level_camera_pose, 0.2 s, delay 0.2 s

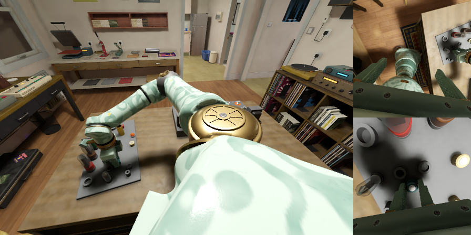R -270 516 329, 0 100 1, -31 -1 95, 26. L -346 172 22, 0 100 0, 31 0 95, 110. Base. Head -72 39. Camera 548, 0 63 78, 100 0 0
R433629332500600501469499595026 L414543255500600500531500595110 B500500500 E500500

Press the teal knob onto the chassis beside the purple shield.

R433627333500600501469499595000
